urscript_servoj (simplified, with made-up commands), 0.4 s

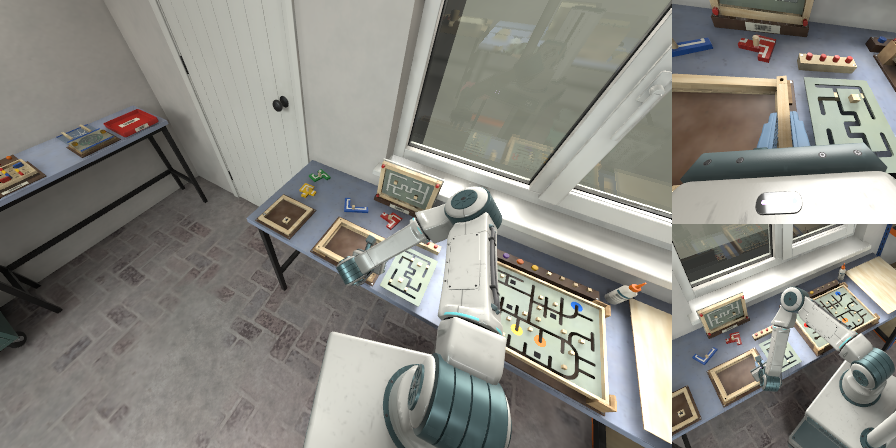R joints 13 82 48 124 43 -98 138, 512 116 38, 70 -38 -60, -33 -92 20, 17. Torso joints 570. Base. Camera -2 167 826, 62 14 -77, 22 -98 0
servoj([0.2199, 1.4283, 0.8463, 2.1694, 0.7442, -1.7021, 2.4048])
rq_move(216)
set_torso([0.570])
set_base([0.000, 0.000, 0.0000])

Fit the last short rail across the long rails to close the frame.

servoj([0.2989, 1.4478, 0.8349, 2.2330, 0.5807, -1.6524, 2.5478])
rq_move(255)
set_base([0.000, 0.000, -0.0005])
